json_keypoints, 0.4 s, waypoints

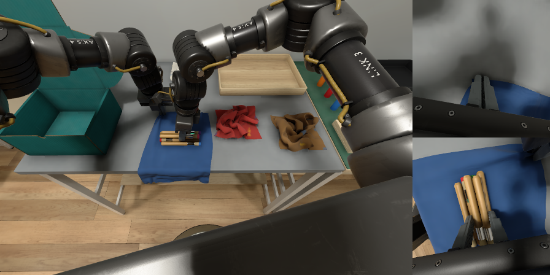R 485 -23 31, 5 18 -98, 97 -25 0, 29. L 624 36 15, 23 -5 -97, -22 -98 0, 2. Base. Head -14 55. Camera 119 -17 514, 56 -14 -82, -24 -97 0
{"right": {"points": [478.9, -44.7, 149.0, 461.3, -16.5, 31.1, 508.7, -28.9, 31.2]}, "left": {"points": [596.2, 42.4, 132.0, 621.7, 25.1, 15.5, 626.5, 47.0, 15.4]}, "base": [0.0, 0.0, 0.000], "head": [-0.243, 0.961]}

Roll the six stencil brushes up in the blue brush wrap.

{"right": {"points": [480.2, -44.9, 148.8, 454.3, -14.7, 31.2, 516.3, -30.8, 30.8]}, "left": {"points": [596.5, 42.2, 129.8, 621.6, 23.8, 13.3, 626.9, 47.9, 13.2]}}
